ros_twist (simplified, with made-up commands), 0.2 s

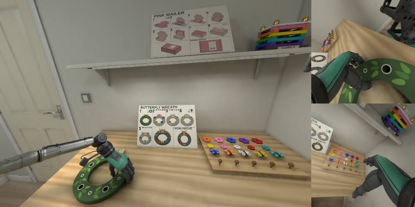R 562 -215 500, 0 0 -100, 100 0 0, 96, tips 15 -12 123, 21 106 124, 4 106 125, -13 107 122, -28 104 102. L 399 393 15, 0 0 -100, -14 99 0, 70, tips 15 -3 124, 21 -87 125, 4 -89 125, -12 -90 122, -27 -86 110. Base. Head 27 11. Camera 145 42 516, 85 44 -30, 44 -89 -6

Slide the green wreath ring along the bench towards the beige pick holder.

right_twist: {linear: {x: 0.000, y: 0.000, z: 0.000}, angular: {x: 0.00, y: 0.00, z: 0.00}}
right_gripper: {position: 0.096}
right_thumb: {thumb_x: 0.000, thumb_y: 0.000, thumb_z: 0.000}
right_index: {index_x: 0.000, index_y: 0.000, index_z: 0.000}
right_middle: {middle_x: 0.000, middle_y: 0.000, middle_z: 0.000}
right_ring: {ring_x: 0.000, ring_y: 0.000, ring_z: 0.000}
right_little: {little_x: 0.000, little_y: 0.000, little_z: 0.000}
left_twist: {linear: {x: 0.000, y: 0.000, z: 0.000}, angular: {x: 0.00, y: 0.00, z: 0.00}}
left_gripper: {position: 0.065}
left_thumb: {thumb_x: 0.000, thumb_y: 0.017, thumb_z: 0.000}
left_index: {index_x: 0.000, index_y: 0.018, index_z: 0.000}
left_middle: {middle_x: 0.000, middle_y: 0.014, middle_z: 0.000}
left_ring: {ring_x: 0.000, ring_y: 0.014, ring_z: 0.000}
left_little: {little_x: 0.001, little_y: 0.020, little_z: 0.001}
cmd_vel: {linear: {x: 0.000, y: 0.000}, angular: {z: 0.00}}
head: {pan: 0.00, tilt: 0.00}
